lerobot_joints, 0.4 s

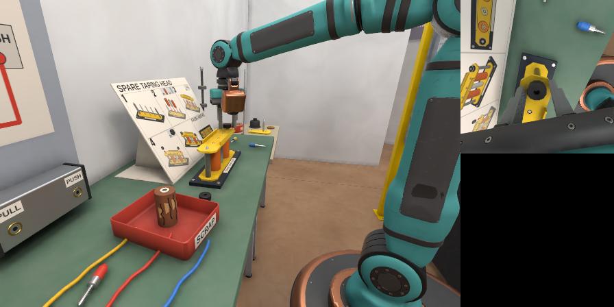R joints 24 -5 108 0 77 -140, 552 -222 117, 0 0 -100, -90 -43 0, 38. Camera 377 552 303, 19 -92 -35, -98 -21 0
{"j1.pos": 24.4, "j2.pos": -5.2, "j3.pos": 107.7, "j4.pos": 0.0, "j5.pos": 77.4, "j6.pos": -139.9, "grip.pos": 35}

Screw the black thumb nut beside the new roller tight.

{"j1.pos": 24.3, "j2.pos": -5.1, "j3.pos": 107.6, "j4.pos": -0.1, "j5.pos": 77.5, "j6.pos": -150.7, "grip.pos": 35}
